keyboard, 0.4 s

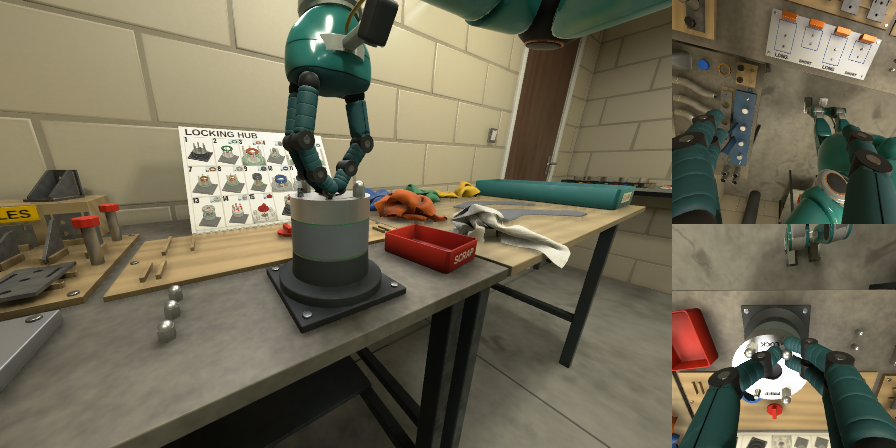R -5 17 254, 0 100 0, -84 0 -54, 1, tips 0 -10 145, 12 8 147, -12 8 147. L -460 -244 -171, 0 100 0, 77 0 64, 126, tips 0 75 145, 12 -74 147, -12 -74 147. Base. Head -40 15. Camera 1019, 0 26 97, 100 0 0

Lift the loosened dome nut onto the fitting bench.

R> a1 w1 q48 x1 thumb 0 2 -1 index 0 -1 -1 middle 0 -1 0
